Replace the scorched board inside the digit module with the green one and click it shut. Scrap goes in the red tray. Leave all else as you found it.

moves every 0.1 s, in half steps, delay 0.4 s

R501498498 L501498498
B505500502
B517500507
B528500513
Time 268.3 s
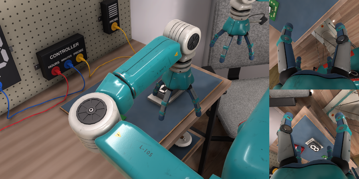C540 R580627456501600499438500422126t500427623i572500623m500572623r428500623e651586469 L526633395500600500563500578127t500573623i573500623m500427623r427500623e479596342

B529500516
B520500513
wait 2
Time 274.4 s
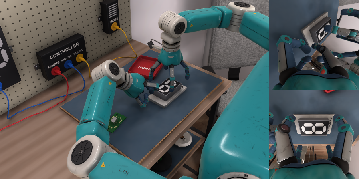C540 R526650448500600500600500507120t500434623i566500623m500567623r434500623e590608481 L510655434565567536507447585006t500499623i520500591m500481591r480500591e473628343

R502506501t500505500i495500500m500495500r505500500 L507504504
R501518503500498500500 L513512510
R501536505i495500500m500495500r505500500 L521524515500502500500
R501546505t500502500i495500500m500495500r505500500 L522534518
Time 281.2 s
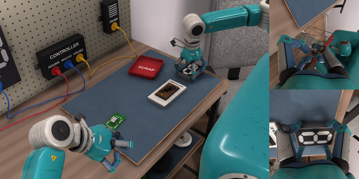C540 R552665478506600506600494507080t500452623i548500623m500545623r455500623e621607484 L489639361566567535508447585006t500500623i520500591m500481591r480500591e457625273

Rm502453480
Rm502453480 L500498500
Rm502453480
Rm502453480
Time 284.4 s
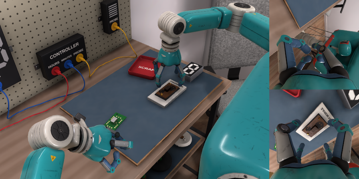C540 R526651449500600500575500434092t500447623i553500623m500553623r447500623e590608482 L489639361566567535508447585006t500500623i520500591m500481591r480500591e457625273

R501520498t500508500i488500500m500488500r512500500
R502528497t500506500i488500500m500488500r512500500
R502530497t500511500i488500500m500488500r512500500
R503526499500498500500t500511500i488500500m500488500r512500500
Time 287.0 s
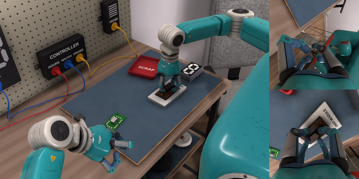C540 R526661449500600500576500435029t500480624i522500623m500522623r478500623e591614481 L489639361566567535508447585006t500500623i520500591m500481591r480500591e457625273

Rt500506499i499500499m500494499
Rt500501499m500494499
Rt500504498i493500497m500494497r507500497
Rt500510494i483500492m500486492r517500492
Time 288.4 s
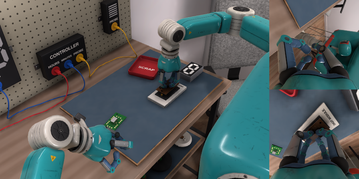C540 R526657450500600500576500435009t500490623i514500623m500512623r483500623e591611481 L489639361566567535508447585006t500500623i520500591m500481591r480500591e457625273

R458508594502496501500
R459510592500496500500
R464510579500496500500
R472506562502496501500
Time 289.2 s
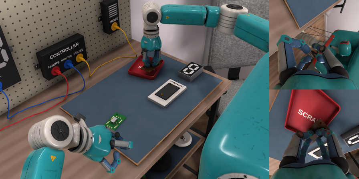C540 R510656484500600498579499438009t500490623i514500623m500512623r483500623e582609479 L489639361566567535508447585006t500500623i520500591m500481591r480500591e457625273

hold
hold
R501504498
R499512497
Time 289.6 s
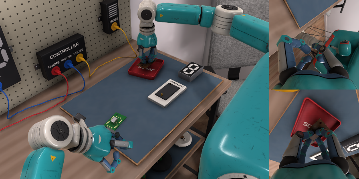C540 R507657491500600499579500439009t500490623i514500623m500512623r483500623e579608477 L489639361566567535508447585006t500500623i520500591m500481591r480500591e457625273

R499522497
R501530498
R501526498
R501516498
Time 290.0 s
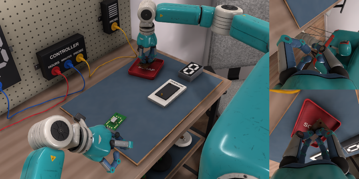C540 R507657491500600499579500439009t500490623i514500623m500512623r483500623e578608477 L489639361566567535508447585006t500500623i520500591m500481591r480500591e457625273

R501510498
R501508498
hold
hold
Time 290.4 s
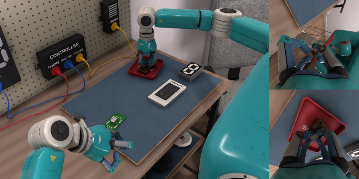C540 R506663491500600499579500439009t500490623i514500623m500512623r483500623e578611477 L489639361566567535508447585006t500500623i520500591m500481591r480500591e457625273

hold
R503504499t500509496i487499494m500488494r513499494
Rt500499500i499500500m500499500r501500500
Rt500498500i501500500m500501500r499500500
R501502498t500497500i502500500m500503500r498500500
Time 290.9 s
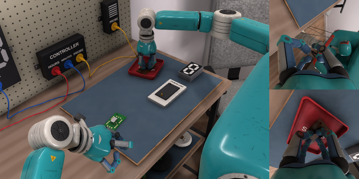C540 R506665491499600500579500439009t500490623i514500623m500512623r483500623e578612476 L489639361566567535508447585006t500500623i520500591m500481591r480500591e457625273

R501492498t500497500i504500500m500504500r497500500
R501480498t500491500i508500500m500508500r492500500
R499466495t500483500i516500500m500515500r484500500
R497456486t500482500i516500500m500517500r484500500
R489460463t500487500r490500500
R479470441500498500500m500508500r497500500
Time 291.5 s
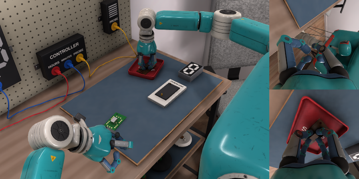C540 R506665491500600499579500439016t500486623i517500623m500515623r480500623e578612477 L489640361566567535508447585006t500500623i520500591m500481591r480500591e457625273

R471480420500496500500
R468488406500496500500
R466494401500496500500
R466496401500496500500
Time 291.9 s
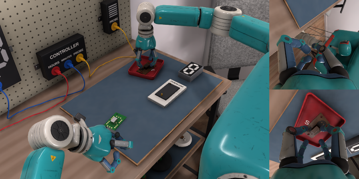C540 R505658487499600499579500439050t500468623i532500623m500531623r466500624e577609477 L489639361566567535508447585006t500500623i520500591m500481591r480500591e457625273

R465496400500496500500
R465496400500496500500
R465498400500496500500
R466498401500496500500
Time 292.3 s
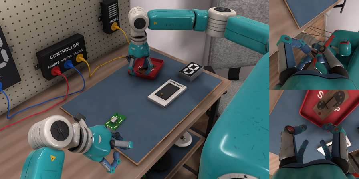C540 R498655468500600500581500441055t500465623i535500623m500534623r465500624e571609473 L489639361566567535508447585006t500500623i520500591m500481591r480500591e457625273

R466498401500496500500
R466496401499496502500
R467496403499496502500
R469496412500496500500
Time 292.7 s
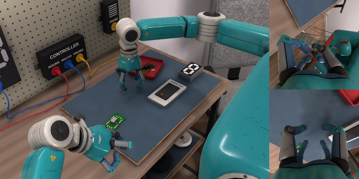C540 R490655446500600500583500444056t500465623i535500623m500535623r465500624e560609465 L489639361566567535508447585006t500500623i520500591m500481591r480500591e457625273

R476498427
R483498446500498500500
R490496466
R495496481
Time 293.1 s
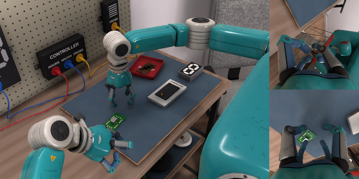C540 R482655425500600500584500446056t500465623i535500623m500535623r465500624e549609453 L489639361566567535508447585006t500500623i520500591m500481591r480500591e457625273

hold
R501498498
hold
hold
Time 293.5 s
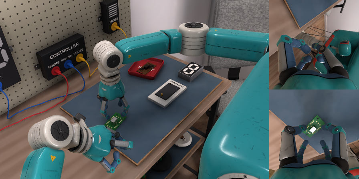C540 R477655413500600501585500448056t500465623i535500623m500535623r465500624e543608444 L489639361566567535508447585006t500500623i520500591m500481591r480500591e457625273

R502506501t500506500i495500500m500495500r506500500
R501516503
R501528503t500506500i495500500m500495500r506500500
R501536503t500506500i494500500m500495500r506500500
R502532501t500506500i495500500m500495500r506500500
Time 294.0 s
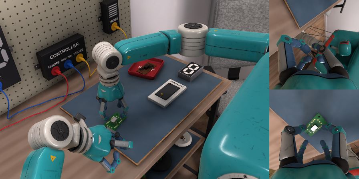C540 R477655412500600500585500448056t500465623i535500623m500535623r465500624e542608443 L489639361566567535508447585006t500500623i520500591m500481591r480500591e457625273

R503522499t500506500i494500500m500495500r506500500
R501514498t500506500i494500500m500495500r506500500
R501510498t500506500i494500500m500495500r506500500
Rt500506500i494500500m500495500r506500500
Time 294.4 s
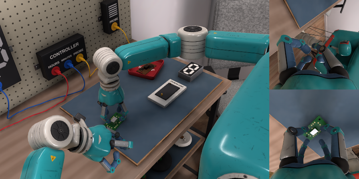C540 R477662412500600500585500448043t500473623i529500623m500529623r472500624e543611443 L489639361566567535508447585006t500500623i520500591m500481591r480500591e457625273

Rt500506500i494500500m500495500r506500500
Rt500506500i494500500m500495500r506500500
Rt500506500i494500500m500495500r507500500
Rt500506500i499500500m500494500r502500499
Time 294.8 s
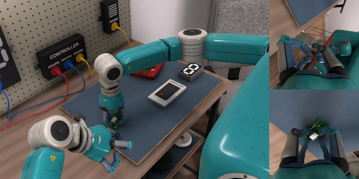C540 R477666412500600500585500448029t500480623i523500623m500523623r479500624e543613443 L489639361566567535508447585006t500500623i520500591m500481591r480500591e457625273

Rt500500499i499500499m500494500
Rm500494500
Rm500494500
Rt500506498i492500497m500495497r508500497
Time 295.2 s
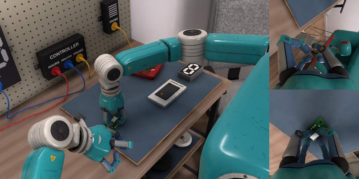C540 R477666412500600500585500448018t500487624i518500624m500518623r484500625e543613443 L489639361566567535508447585006t500500623i520500591m500481591r480500591e457625273

Rt500513494i483500492m500487492r517500492
R500498500t500518490i475500486m500479485r525500485
Rt500518489i474500484m500477484r525500484
R501492498m500478485
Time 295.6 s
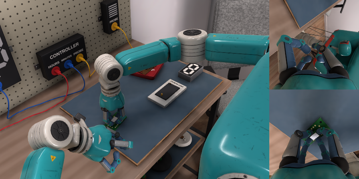C540 R477666412500600500585500448013t500486623i518500624m500513624r483500624e543613443 L489639361566567535508447585006t500500623i520500591m500481591r480500591e457625273

R501484498t500517490
R503470499i475499485
R504458500i475499485e501488505
R514452508499502502500
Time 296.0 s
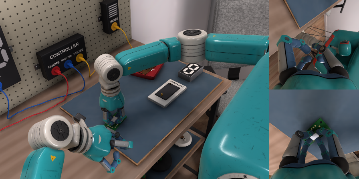C540 R477666412500600500585500448009t500489623i516500623m500512623r485500623e543613443 L489639361566567535508447585006t500500623i520500591m500481591r480500591e457625273

R529454522
R549462539500504500500
R566476549498506499500
R576486557500508500500
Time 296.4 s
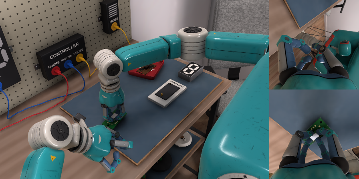C540 R477661412500600500585500448009t500489623i516500623m500512623r485500623e543611443 L489639361566567535508447585006t500500623i520500591m500481591r480500591e457625273

R582492561501508498500
R582496561501508498500
R582498561500508500500
R584498562500508500500
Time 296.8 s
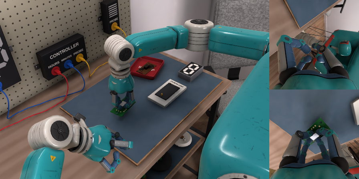C540 R487653420499600500584500445009t500489623i516500623m500512623r485500623e551610455 L489639361566567535508447585006t500500623i520500591m500481591r480500591e457625273

R582498561500508500500
R573498553501506498500
R564500545499506497500i475499485r525499485
R547502535i475499485r525499485
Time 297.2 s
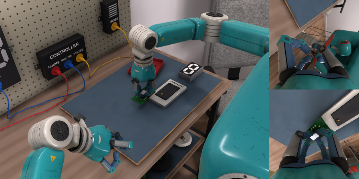C540 R505653433499600500580501440009t500489623i516500623m500512623r485500623e567611470 L489639361566567535508447585006t500500623i520500591m500481591r480500591e457625273

R534504525500504500500i475499485r525499485
R520504514i475499485r525499485
R509504505i475498485r525498485
Ri475498485r525498485
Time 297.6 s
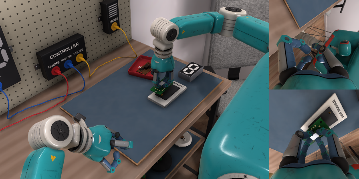C540 R521653445500600500577500436009t500489623i516500623m500512623r485500623e585611479 L489639361566567535508447585006t500500623i520500591m500481591r480500591e457625273

Ri475498484r525498484
Ri475498484r525498484
Ri475498485r525498485
R501498498i475498485r525498484
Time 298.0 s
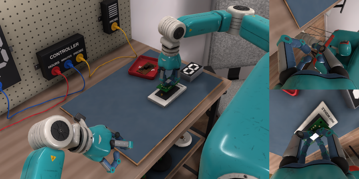C540 R526655449500600500575500434009t500489623i516500623m500512623r485500623e591611481 L489639361566567535508447585006t500500623i520500591m500481591r480500591e457625273

R501506498i475498485r525498484
R501514498502500501500i475498485r525498484
R501518498i475498485r525498484
R501518498i475498485r525498484
R501516498i475498485r525498484
R501512498i475498485r525498484
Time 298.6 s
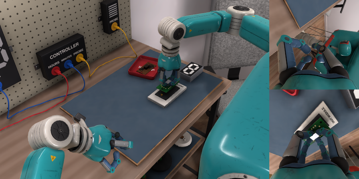C540 R526656449500600500575500434009t500489623i516500623m500512623r485500623e591612481 L489639361566567535508447585006t500500623i520500591m500481591r480500591e457625273

R503508499i475498485r525498484
R502506501i475498485r525498484
Ri475498485r525498484
R501500498i475498485r525498484
